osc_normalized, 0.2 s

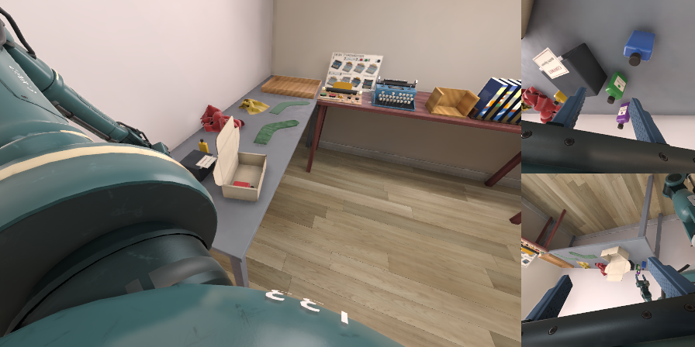R 284 -226 424, 30 67 -68, -92 0 -40, 110. L 203 688 141, 37 37 -86, -91 33 -25, 62. Base. Head 46 42. Camera 87 60 587, 52 53 -67, 72 -70 0

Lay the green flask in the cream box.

[0.000, 0.000, 0.000, 0.000, 0.000, 0.000, -1.00, -0.028, 0.096, -0.068, 0.164, 0.067, -0.314, -0.13, 0.000, 0.000, 0.000, 0.000, 0.000]
